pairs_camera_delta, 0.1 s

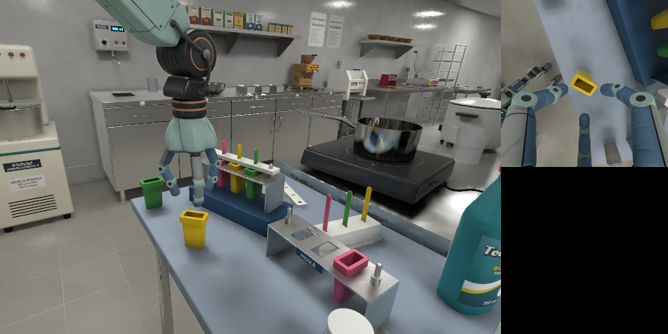R -112 48 557, -3 93 37, 99 9 -14, 57, tips 0 -37 147, 31 18 146, -32 18 146. Base. Camera 380, 4 -93 -36

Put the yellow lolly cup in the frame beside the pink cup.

position x=-7 y=+12 z=+8 rotation rx=-0.2 ry=+0.9 rz=+0.9 grip=+1 thumb thumb_x=+0 thumb_y=+0 thumb_z=+0 index index_x=+0 index_y=+0 index_z=+0 middle middle_x=+1 middle_y=+0 middle_z=+0
